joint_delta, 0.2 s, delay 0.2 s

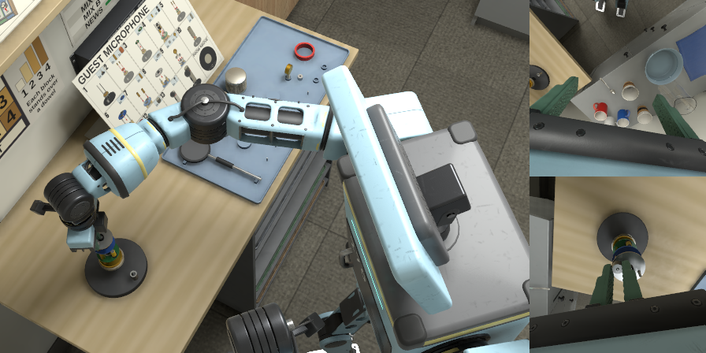R joints 103 28 -97 56 95 -88 -140, 604 -267 201, 0 -2 -100, -20 -98 1, 14. L joints 120 33 -68 107 -61 115 -96, 336 143 454, 0 0 -100, 0 100 0, 110. Torso joints 510. Base. Camera 388 359 1464, -12 -48 -87, -97 24 1

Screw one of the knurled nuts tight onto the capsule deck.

R507498489497513506944486 L502500501500501501500500 B500500500
